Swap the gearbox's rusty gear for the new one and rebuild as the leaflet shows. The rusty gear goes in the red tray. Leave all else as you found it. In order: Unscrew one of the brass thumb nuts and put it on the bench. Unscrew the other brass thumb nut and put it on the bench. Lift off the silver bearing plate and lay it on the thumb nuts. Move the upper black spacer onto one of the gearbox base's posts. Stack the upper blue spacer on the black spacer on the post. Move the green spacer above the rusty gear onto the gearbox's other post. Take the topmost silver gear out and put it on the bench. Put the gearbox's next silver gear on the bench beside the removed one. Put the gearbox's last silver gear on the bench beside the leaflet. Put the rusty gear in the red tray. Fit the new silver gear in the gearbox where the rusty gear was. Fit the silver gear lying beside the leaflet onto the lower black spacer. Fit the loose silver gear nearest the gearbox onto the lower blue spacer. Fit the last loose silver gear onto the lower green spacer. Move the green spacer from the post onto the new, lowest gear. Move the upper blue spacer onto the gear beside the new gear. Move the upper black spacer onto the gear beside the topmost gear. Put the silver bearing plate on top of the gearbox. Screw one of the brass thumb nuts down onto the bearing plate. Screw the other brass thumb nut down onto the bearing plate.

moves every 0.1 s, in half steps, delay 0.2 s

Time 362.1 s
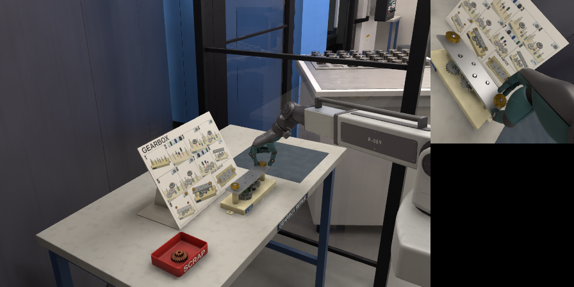C523 R540671599501600500401501516037t515522622i524574623m507574623r491531578l482532570e578618573

R498500503497382501500
R501500503497382501500
R501500503497382501500
R498500503498400499500
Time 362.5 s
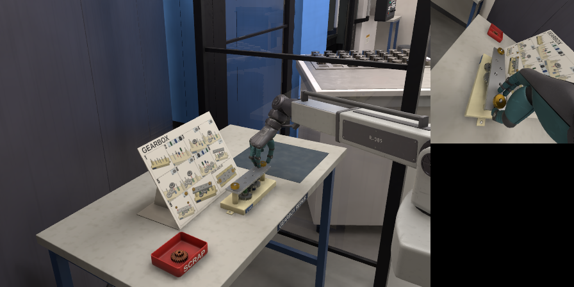C523 R540671599500600501423501436037t515522622i524574623m507574623r491531578l482532570e571618595

R498500503498428499500
R497498501498458499500
R499498502498482499500
hold
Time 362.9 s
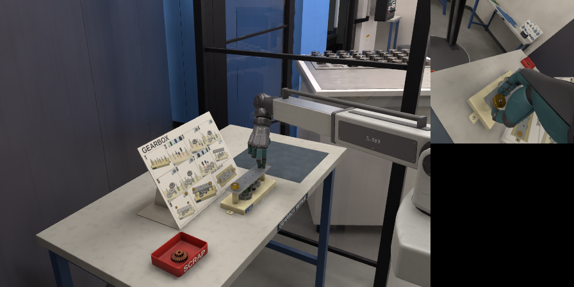C523 R540671600499600501477500403037t515522622i524574623m507574623r491531578l482532570e556618605

hold
Ri500498500
R498500499501502498500t500504500i500495500m500497500
R498502499501504498500t500505500i500494500m500496500
R500502500500504500500i500494500m500496500
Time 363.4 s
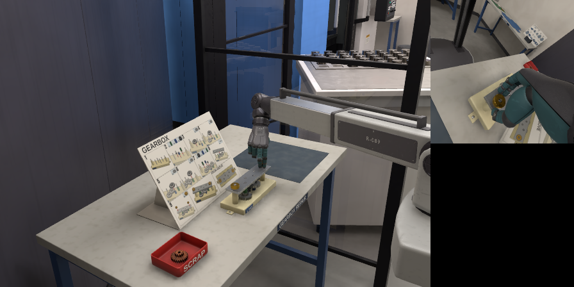C523 R540671600499600500481500402037t515522622i524573623m507574623r491531578l482532570e553618606

R500500500500504500500t500501500i500494500m500496500
R500500500500504500500t500499500i500493499m500496500
R499500502500508500500i500499500m500496500
R499500502500528500500m500495500
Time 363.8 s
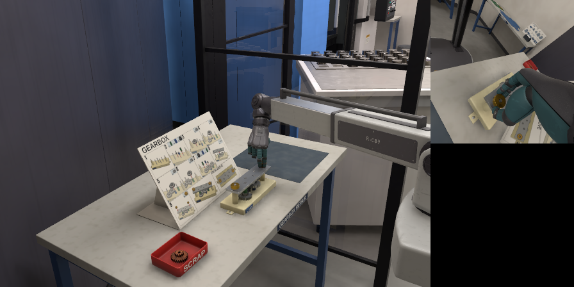C523 R540671599500600500478500402028t515525622i524567623m507569623r491531578l482532570e554618606

R501500503500552500500t501506499i499496499m499498499
R502502501500580500500t501513497i499491498m499495498r500499496l501500498
R500502500500602500500t502519494i498488497m499491496l502499496
R499500502499614502500i498488497r500499496
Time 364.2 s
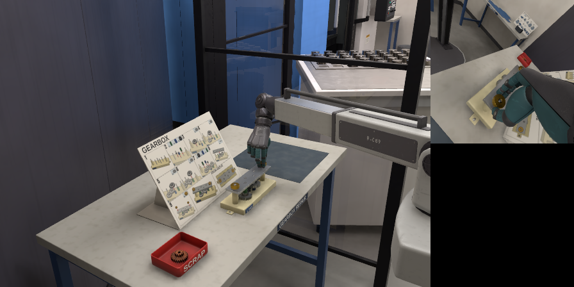C523 R540671599500600500459500409028t515524622i524567623m507568623r491531578l482532570e559618604

R499500502501618503500m500490497r500499496l502499496
R499500502502616501500i498488498r500499496l501499496
R502500501502616501500m500491497r500499496l501499496
R502502501503616499500t502517495r500499496l501499496
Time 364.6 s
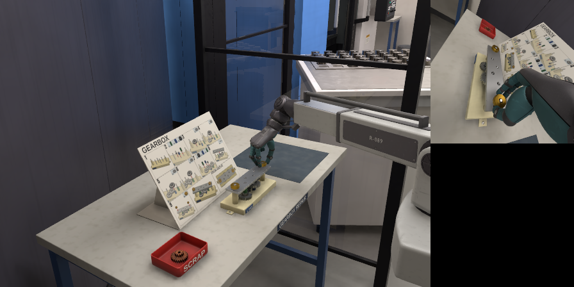C523 R539671599500600499406500466024t515527622i524565623m506567623r492530574l483531566e574618590

R502502501503616499500r500499496
R502502501503612499500r500499496l500500498
R502502501503608499500r500499496l500501498
R503502499501606498500
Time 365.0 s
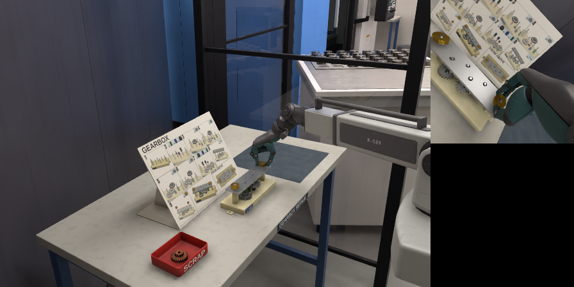C523 R539671599500600499412501548024t515527621i525565623m507567623r492529570l484530560e577618568

R503502499501606498500r500500496l500501499
R503502499502610497500
R503502499502612497500
R503502499499616497500
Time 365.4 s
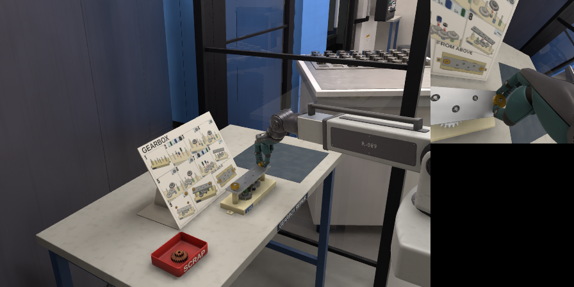C523 R539671600499600499471501596024t515527622i525565623m507567623r492528567l483530558e566617555

R503502499499616497500i497488497r500501497l501500500
R501502498500618496500
R501502498498618496500
R500500500497618498500
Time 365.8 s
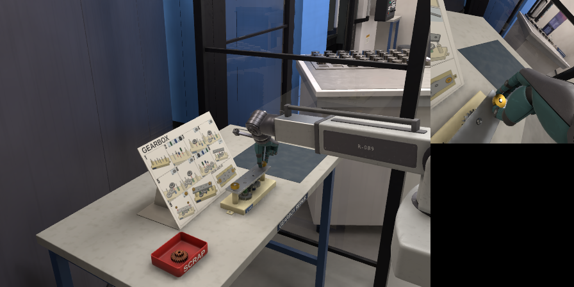C523 R539671600498600500551501586024t516527622i525565623m507567623r492529565l483531557e546618556

R501500498497616498500
R499500497498598496500
R500500500497572498500
R500500500497542498500
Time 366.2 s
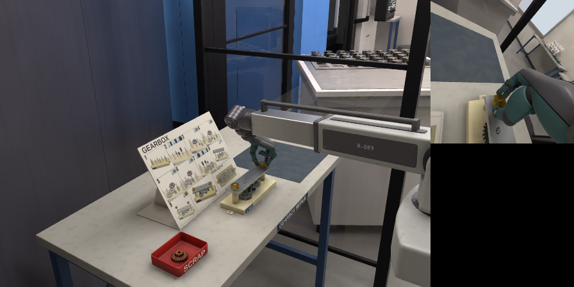C523 R540671600499600501599501517025t516526622i524565623m507566623r492529564l483531556e530618572

R498500499498516499500
hold
Rt500517494m500492497
Rt500517495
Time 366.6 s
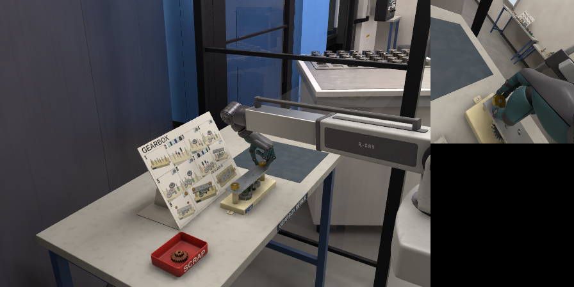C523 R540671600500600500598500482025t516526622i524565623m506566623r492529564l483531556e527618582

Rt500508498i499494499m500496499r500500499
Rt501500500i500501500m499500500r500501500l499500500
R498500499500496500500t500499500m500501500r499500500l499500500
R500500500500494500500r499500500l501500500
R500500500500480500500t499499500i499500500m500501500r500499500l501500500
R500500500500458500500t499498500i500501500m500501500
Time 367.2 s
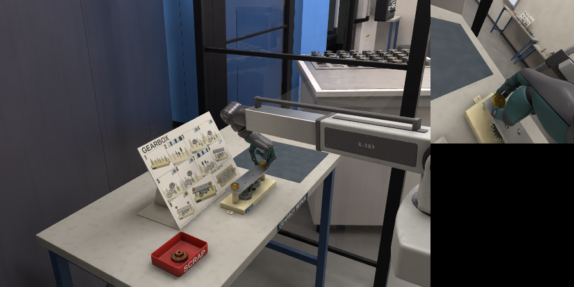C523 R539671600500600500599500483028t516525622i524568623m506568623r492529564l482531556e527618582

R500500500500428500500t499495500i500505500m500505500r500500501l500500502
R500500500500402500500i500507499r500501506l500499505
R500500500500388500500t500498500i500505500l500501507
R500500500502384501500t500501500l500501510
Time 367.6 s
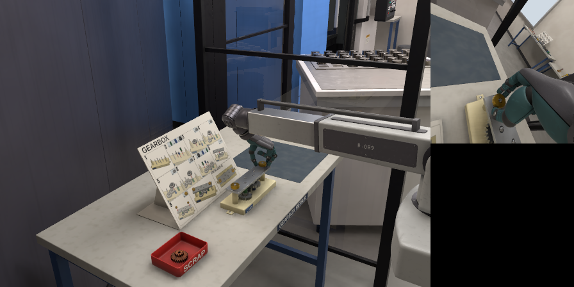C523 R539671600500600500598500521034t515522622i524570623m506571623r492529565l483531557e529618574

R500500500502382501500r499500503
R500498500502382501500i500499500r499501503l500501505
R500498500502382501500r499501503l500502504
R500498500502382504500r500501503l500501502
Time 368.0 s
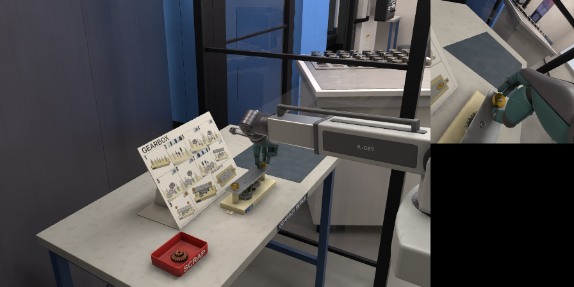C523 R540671599501600498549501587037t515521622i524574623m507573623r492530573l482531566e543618557

R499498502502386504500r500501503l500501502
R501498503502390504500l501501502
R502498504501392503500r500500502
R502498504501394503500
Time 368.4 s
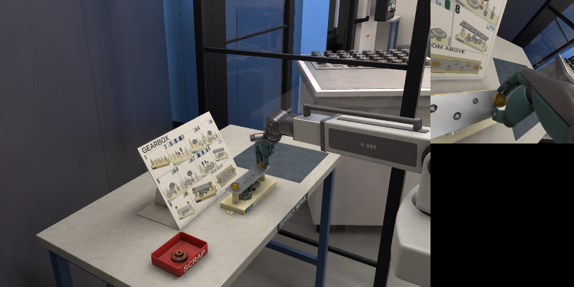C523 R539671599501600499468501595037t515522622i524573623m507573623r492531577l481532569e563618554

R500498504501392503500l500500501
R498498503501388503500
R498498503500384504500
R501498503498384503500
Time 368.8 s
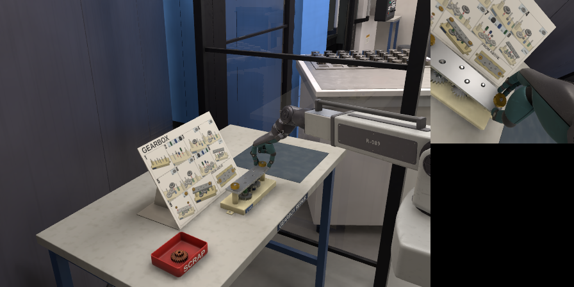C523 R540671599502600500410502544037t515522622i524573623m507573623r492531579l482533570e576618566

R500498504497384501500
R498500503497382501500
R498500503497382501500
R501500503497382501500
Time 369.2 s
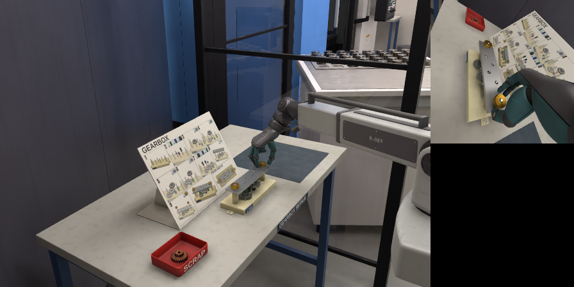C523 R540671599501600501407501462037t515522622i524573623m507573623r492531579l482532570e575618587

R499498502498392499500
R498498503498416499500
R497498501498444499500
R499500502498472499500
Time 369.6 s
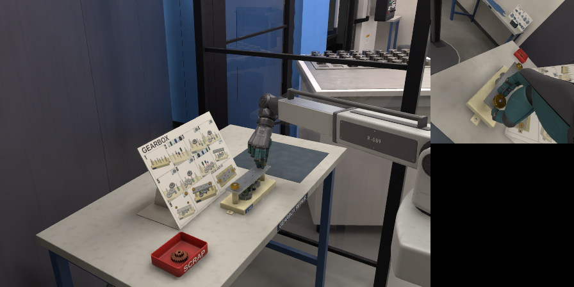C523 R540671599499600501463501407037t515522622i524573623m507573623r492531579l482532570e560618603

hold
hold
hold
Rt500503500i500495500m500497500
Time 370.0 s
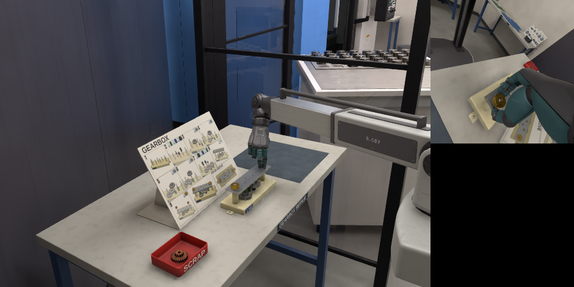C523 R540671600499600500480500402037t515522622i524573623m507573623r492531579l482532570e553619606

R498500499501504498500t500505500i500492500m500495500
Rt500505500i500492500m500495500
R500500500500504500500t500505500i500492499m500495500
R499500502500504500500t499500500i500497500m500495500
R499500502500508500500t500501499i499496499m500499499
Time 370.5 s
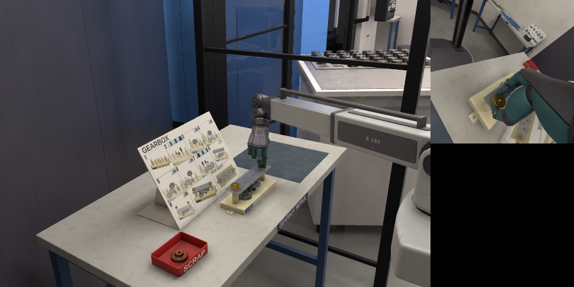C523 R540671599500600500479500402028t515525622i524567623m506569623r492531579l482532570e553618606

R499500502500528500500t501509498i499493499m500496499r500500498l501500499
R502500501500552500500t501516495i498490498m499493497r500499496l501499496
R502500501500580500500t502520494i498488498m499491497l502499496
R500500500500602500500t503518494i498488497r500499496l502499496
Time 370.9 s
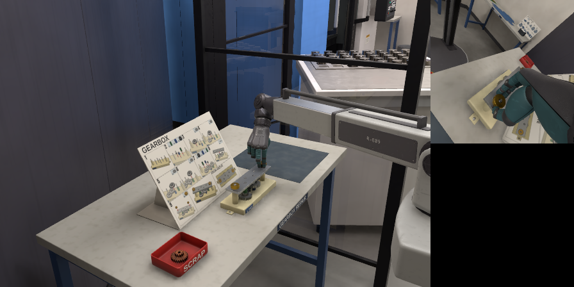C523 R539671599500600500464500407026t515526622i525566623m507567623r492531578l482532570e556618605

R500500500502614501500t504518494i498487497m500490496r500499496l502499496
R499500502501618503500r500499496l501499496
R499500502501618503500r500499496l501499496
R502500501502616501500r500499496l500499496
